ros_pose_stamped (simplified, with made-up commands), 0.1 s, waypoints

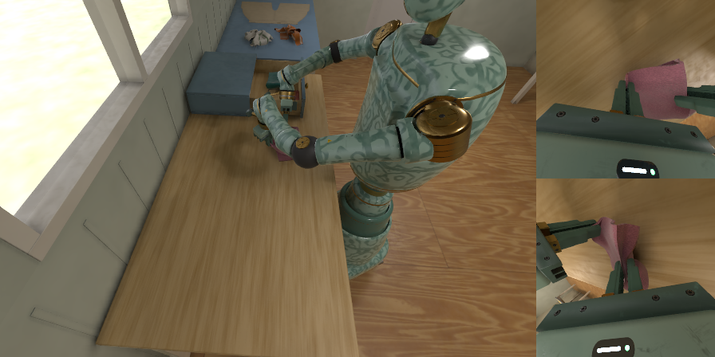R 402 -173 82, -1 54 -84, 1 -84 -54, 9. L 464 -99 60, -7 -20 -98, -71 -68 19, 3. Base. Camera 419 716 813, 3 -63 -77, -100 -8 2
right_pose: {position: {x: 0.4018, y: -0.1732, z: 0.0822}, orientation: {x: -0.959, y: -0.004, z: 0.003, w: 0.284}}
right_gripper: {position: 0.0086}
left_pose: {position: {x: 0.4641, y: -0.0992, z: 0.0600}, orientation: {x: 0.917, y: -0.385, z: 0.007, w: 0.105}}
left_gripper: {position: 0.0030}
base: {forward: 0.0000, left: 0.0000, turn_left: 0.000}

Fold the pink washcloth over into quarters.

right_pose: {position: {x: 0.4021, y: -0.1357, z: 0.1205}, orientation: {x: -0.975, y: -0.002, z: 0.006, w: 0.220}}
right_gripper: {position: 0.0052}
left_pose: {position: {x: 0.4637, y: -0.0593, z: 0.0970}, orientation: {x: 0.906, y: -0.382, z: 0.034, w: 0.178}}
left_gripper: {position: 0.0000}
base: {forward: 0.0000, left: -0.0003, turn_left: 0.000}
